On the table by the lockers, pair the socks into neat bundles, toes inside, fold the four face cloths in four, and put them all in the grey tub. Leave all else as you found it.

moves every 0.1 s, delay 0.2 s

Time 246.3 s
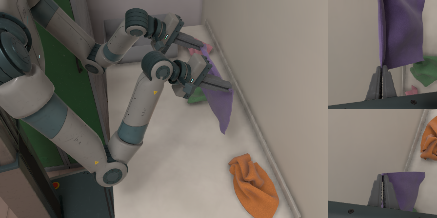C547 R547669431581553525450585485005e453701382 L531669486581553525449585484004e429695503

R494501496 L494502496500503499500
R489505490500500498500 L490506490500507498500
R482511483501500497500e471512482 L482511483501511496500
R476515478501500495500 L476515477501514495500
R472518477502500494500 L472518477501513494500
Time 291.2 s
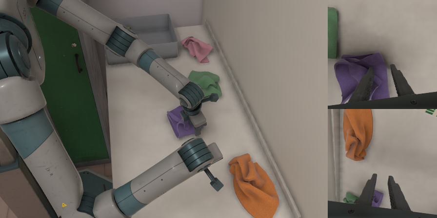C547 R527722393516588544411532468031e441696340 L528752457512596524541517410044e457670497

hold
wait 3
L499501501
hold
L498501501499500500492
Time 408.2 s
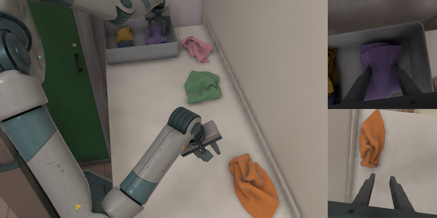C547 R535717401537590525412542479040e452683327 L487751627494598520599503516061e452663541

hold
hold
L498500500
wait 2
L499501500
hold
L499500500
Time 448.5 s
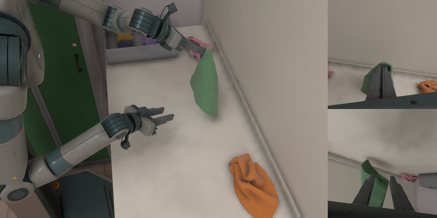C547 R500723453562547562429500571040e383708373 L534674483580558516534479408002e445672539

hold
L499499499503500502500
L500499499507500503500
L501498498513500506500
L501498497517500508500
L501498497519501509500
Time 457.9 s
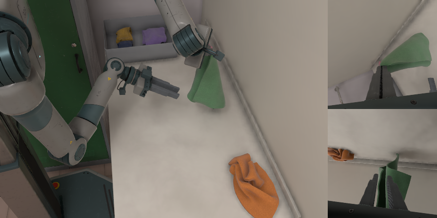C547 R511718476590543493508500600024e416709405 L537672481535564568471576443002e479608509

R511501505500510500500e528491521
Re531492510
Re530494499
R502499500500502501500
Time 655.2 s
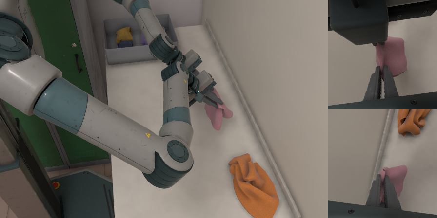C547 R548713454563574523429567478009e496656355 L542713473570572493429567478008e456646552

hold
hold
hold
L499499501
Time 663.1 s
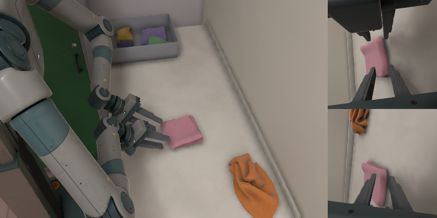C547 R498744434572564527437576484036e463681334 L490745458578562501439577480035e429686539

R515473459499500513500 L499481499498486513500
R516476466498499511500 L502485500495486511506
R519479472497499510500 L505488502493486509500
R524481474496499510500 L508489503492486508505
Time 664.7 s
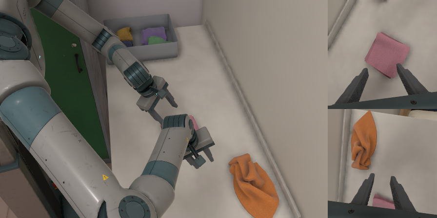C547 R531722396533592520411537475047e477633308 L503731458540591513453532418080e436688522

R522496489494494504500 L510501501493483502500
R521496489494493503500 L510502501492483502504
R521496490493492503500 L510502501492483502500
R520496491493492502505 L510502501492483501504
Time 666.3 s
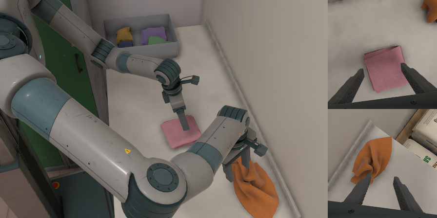C547 R555720385521598503422518440060e490628320 L515736458523597508516504401099e436691506

hold
hold
L506506502498494501494
L513515503496488501487
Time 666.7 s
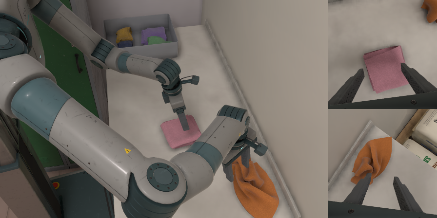C547 R555720386521598503422518440060e490628320 L515736458523597508516504401099e436691506

L519526503496486502500
L519534503496488501500e508494487
L514535503e506496491
L508529502
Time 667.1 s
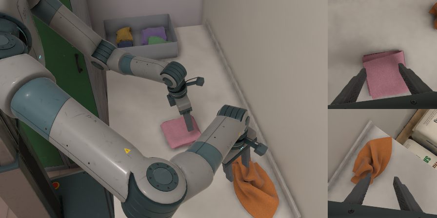C547 R555720386521598503422518440060e490628320 L521744459520598507529501404086e437689502

R498499501 L503518501
hold
L499503501
L499500501500500500500
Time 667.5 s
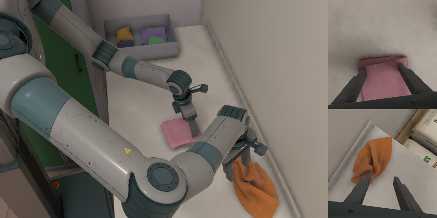C547 R555720386521598503422518440060e490628320 L523751459520598506532500405086e438689500

L499500501
hold
hold
L499500501
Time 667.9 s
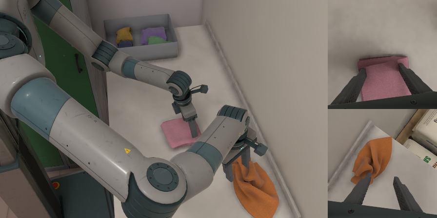C547 R555720386521598503422518440060e490628320 L523752459520598506532500405086e438689500

L499501501
hold
L499501501
L499501501500500500490
L500501501500500500490
L500501501
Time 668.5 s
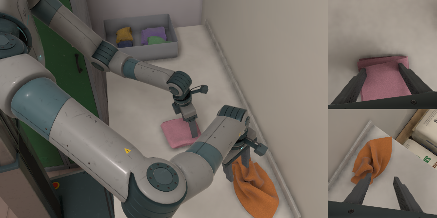C547 R555720386521598503422518440060e490628320 L523752459520598506532500405086e438689500

L499501501500500499497
L499501501
hold
L499502501500500500490
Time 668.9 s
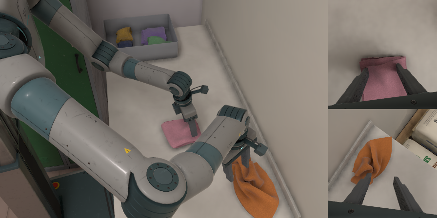C547 R555720386521598503422518440060e490628320 L524753459520598506532500405074e438689500

hold
hold
hold
hold
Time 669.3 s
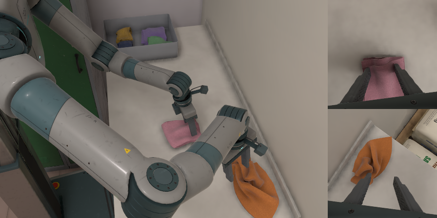C547 R555720386521598503422518440060e490628320 L524753459520598506532500405064e438689500

hold
L499502501
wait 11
L499502501
hold
hold
hold
L499501501500500500490
hold
L499502501500500500497
hold
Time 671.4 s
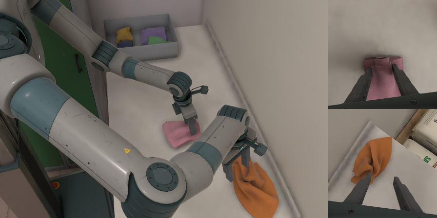C547 R555720386521598503422518440060e490628320 L524753459520598506532500405054e438689500

L498502501500499500490
hold
hold
L498502501500500500500
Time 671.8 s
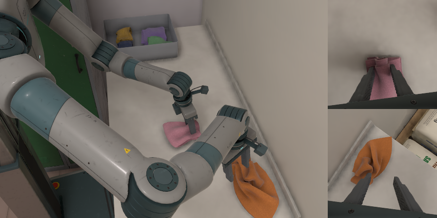C547 R555720386521598503422518440060e490628320 L524753459520598507532500405042e438689500

L498502501500500500490
L498502501500500500490
L498502500500500500497
hold
hold
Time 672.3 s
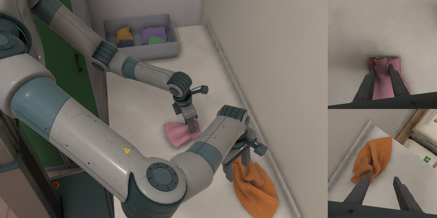C547 R555720386521598503422518440060e490628320 L524753459520598507532500405034e438689500

hold
L498502501499500500490
L498502501499500500490
L498503501500500500494
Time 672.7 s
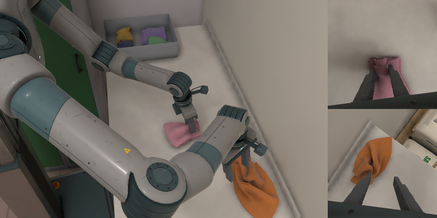C547 R555720386521598503422518440060e490628320 L524753459520598507532500405025e438689500

hold
hold
L497502501500500501500
hold
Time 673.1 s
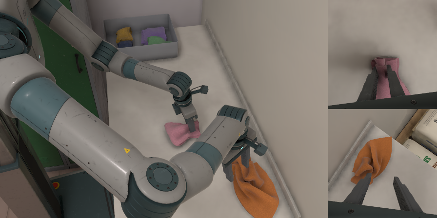C547 R555720386521598503422518440060e490628320 L524753459521598506532500405023e438689500

hold
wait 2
L495492500
L493480500
L491463501
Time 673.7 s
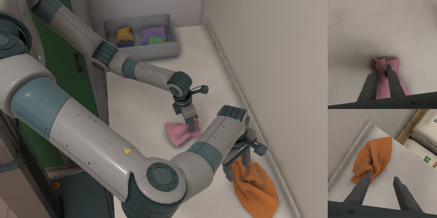C547 R555720386521598503422518440060e490628320 L524753459520598506532500405023e438689500

L490448503
L489439507501499498500
L490436512501498496500
L491436517501497495500e507493516
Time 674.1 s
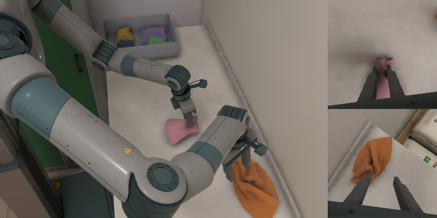C547 R555720386521598503422518440060e490628320 L522743459520598506532499405022e438689502

L492438521501496495500
L494443523501496495500
L497450523501496496500
L499460520500496497500
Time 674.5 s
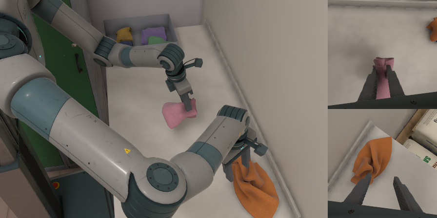C547 R555720386521598503422518440060e490628320 L519720465526596508535498406022e439688508

L500470516500497498500
L499482510
hold
hold
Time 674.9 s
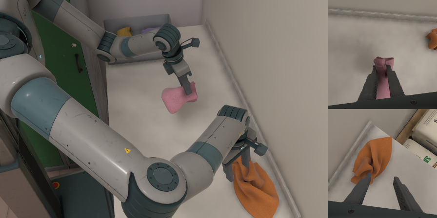C547 R555720386521598503422518440060e490628320 L519709470529595508538497407022e441686511

hold
hold
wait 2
L499501512501497497500
L499504524501494494500
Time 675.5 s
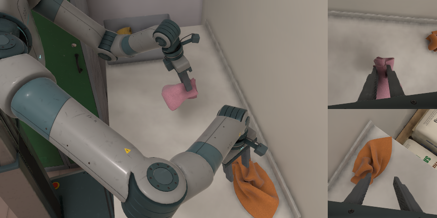C547 R555720386521598503422518440060e490628320 L519706472529595509538497408022e442685511

L499507538502492491500
L499508545502491490500
L499508542502491490500
L499506534501493492500e483507522
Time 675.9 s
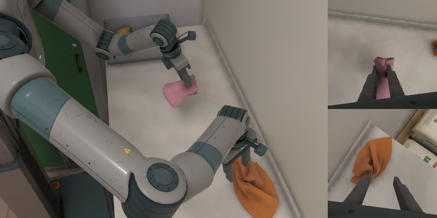C547 R555720386521598503422518440060e490628320 L520708479535593512544496410022e439687515

L499504521501495495500e490503515
L499501511e496500508
hold
hold
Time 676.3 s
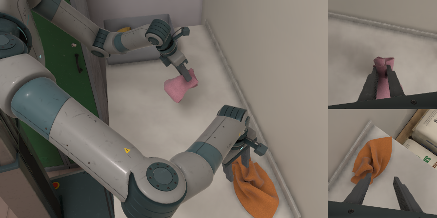C547 R555720386521598503422518440060e490628320 L520710490541590516550493413022e432690523

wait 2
L499498502
L501496506499499500500e502500497
L503492512499497500500e503500494
L505488520499496501500e503501490
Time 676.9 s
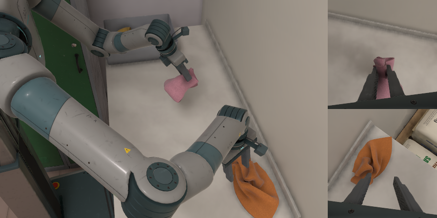C547 R555720386521598503422518440060e490628320 L520710491541590516550493414022e432690524

L505485528499494501500e503501487
L504485536498492501500e503502485
L501486544498490501500e501504484
L497489552498488501500e499505484
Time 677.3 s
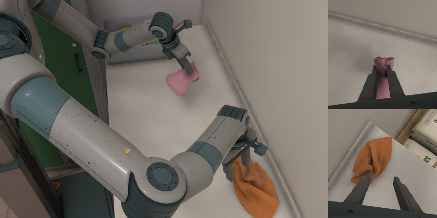C547 R555720386521598503422518440060e490628320 L522707497540590517554492416022e432690521

L492493559498487501500e497506483
L485498563498486501500e494508484
L478504564498486501500e490509483
L473509562498486501500e488510484
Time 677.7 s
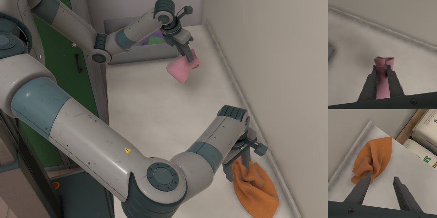C547 R555720386521598503422518440060e490628320 L523703514536591519564491424022e432692516

L469513557498487501500e486511484
L467515551498488501500e486511484
L468516542499489501500e487510485
L472514534500491500500e488508487
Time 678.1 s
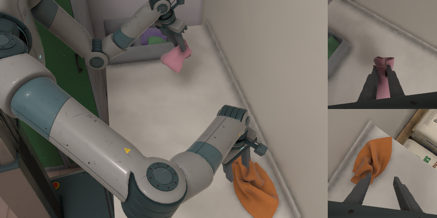C547 R555720386521598503422518440060e490628320 L515706534532593520575489434022e427695511

L477511524500493500500e491506490
L485506515e495503494
Le499501497
hold
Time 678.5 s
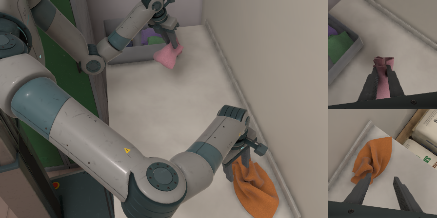C547 R555720386521598503422518440060e490628320 L507711545530593522580488441022e423699507

L498500502
hold
hold
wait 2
L499498502500499500500
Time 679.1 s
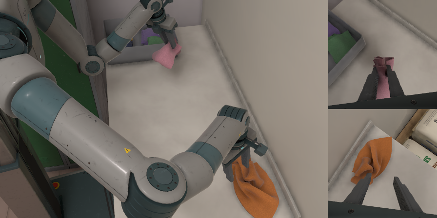C547 R555720386521598503422518440060e490628320 L506712546529593523581489442022e422699506

L500497508500498500500
L501494519500495500500e512493504
L502491533501492500500e518489506
L502488546501488500500e524485508
L500485559502485501500e529481512
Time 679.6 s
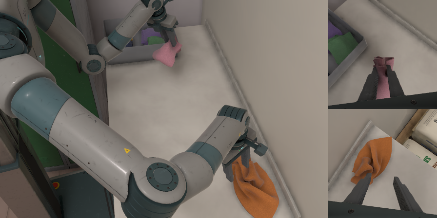C547 R555720386521598503422518440060e490628320 L507710551528593524583489446022e424698508

L497482570503482501500e533476515
L492480580503480501500e536472517
L487480586504478501500e537469518
L480481588504476501500e537467519
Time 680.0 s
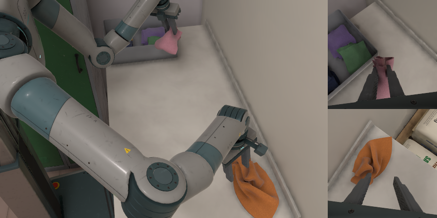C547 R555720386521598503422518440060e490628320 L507705572522593531592491462022e434691512

L474484587504476502500e536465519
L469487583504477502500e534464517
L465492576504479502500e531464515
L464497567504481503500e528466512
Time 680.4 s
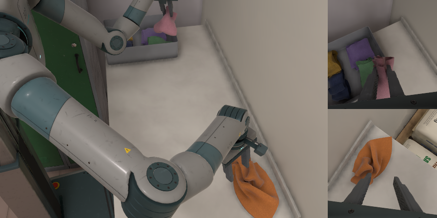C547 R555720386521598503422518440060e490628320 L502701598513592537598493483022e443683517

L465502556504483503500e525468509
L468506546504486503500e523470505
L473509536504488503500e521472502
L478511527504491503500e519475499
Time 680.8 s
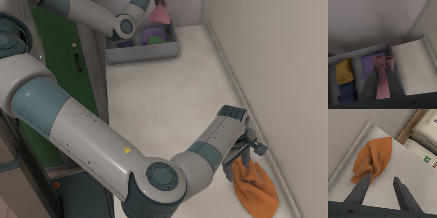C547 R555720386521598503422518440060e490628320 L491700621501591542600496506022e455669521

L484512519503493503500e516478498
L489511513503496503500e514481497
L493509509e511484497
L496507506502498502500e508487498
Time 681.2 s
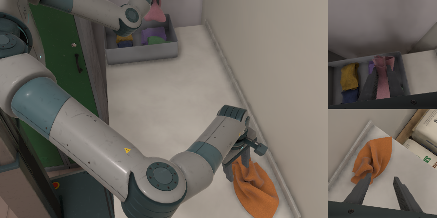C547 R555720386521598503422518440060e490628320 L486704629495589545599498514022e460663521

L497505503e505491499
hold
hold
L498500500500500500500
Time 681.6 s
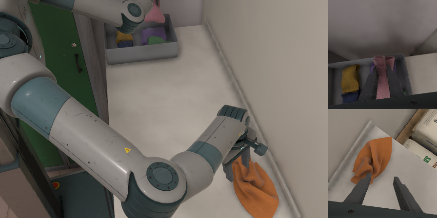C547 R555720386521598503422518440060e490628320 L485707631493588546599500515022e463659520

hold
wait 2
L499506500503500501500
L500515499507500502500
L501528496511500502500
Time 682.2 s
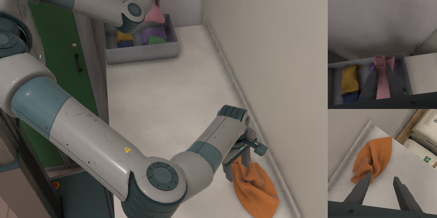C547 R555720386521598503422518440060e490628320 L485707631493588546599500515022e463658519

L502536494514500502500
L502539493514500502500
L502536494513500502500
L501529495510500501500
